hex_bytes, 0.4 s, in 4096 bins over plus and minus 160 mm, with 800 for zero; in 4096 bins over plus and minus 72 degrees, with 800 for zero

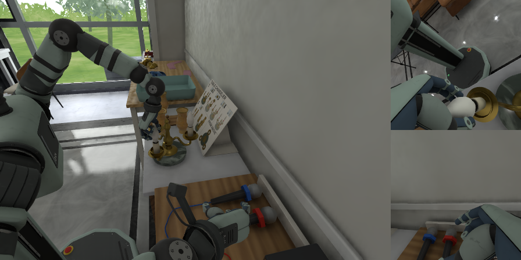R 69 360 250, -1 57 82, 100 -1 1, 47, tips 12 -1 104, 12 79 105, 5 37 62, -9 34 55. L -166 444 640, 33 93 18, 79 -38 48, 31, tips 14 -17 104, 21 -61 105, 5 -61 105, -8 -36 47. Base. Camera 648, 1 55 83, 100 -1 0

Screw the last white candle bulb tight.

8008008008008008006C18008008008008008008008008008008008007FD8027F08008187E097F82C8AC82680C7A880D8037B0814800800800800800800
